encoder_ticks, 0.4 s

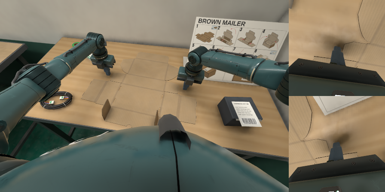R joints 76 18 -101 60 82 -67 51, 572 -128 22, 8 -1 -100, -10 -100 0, 0. L joints 58 25 -51 44 54 -80 5, 609 304 21, 7 -2 -100, -9 -100 2, 0. Torso joints 437. Base. Head 9 54. Camera 101 12 555, 58 9 -81, 16 -99 0
2910,2256,897,2735,2978,1286,2630,0,2706,2336,1469,2551,2663,1134,2106,0,437,0,0,2048,2154,2664

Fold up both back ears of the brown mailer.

2892,2244,897,2711,2970,1299,2623,0,2701,2322,1468,2518,2658,1159,2093,0,436,0,0,2048,2154,2663
